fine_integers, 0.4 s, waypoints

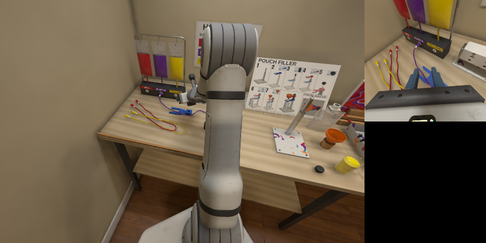R 660 -174 117, 78 13 -61, 10 -99 -9, 32. Base. Camera -2 116 649, 65 -29 -70, -41 -91 0
66006,-17406,11687,-27067,-696,-13279,3187,0,0,0

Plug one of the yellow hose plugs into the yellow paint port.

70289,-5501,11110,-25328,-6577,-12150,3187,28,-1,-1
